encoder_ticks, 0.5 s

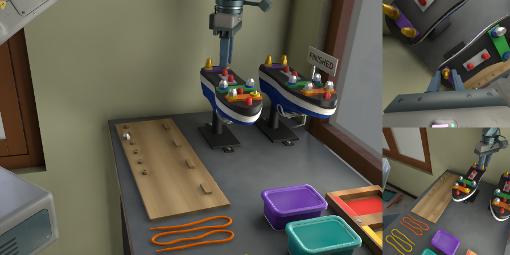R joints 6 57 -5 49 5 74 65, 740 -94 954, 1 0 -100, -97 -25 -1, 27. Torso joints 510. Base. Camera -107 -527 1229, 76 47 -44, 54 -84 3
2115,2695,1989,2608,2103,2887,2790,27,510,0,0,2048

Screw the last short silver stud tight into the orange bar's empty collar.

2115,2687,1989,2597,2102,2907,2787,27,510,0,0,2048
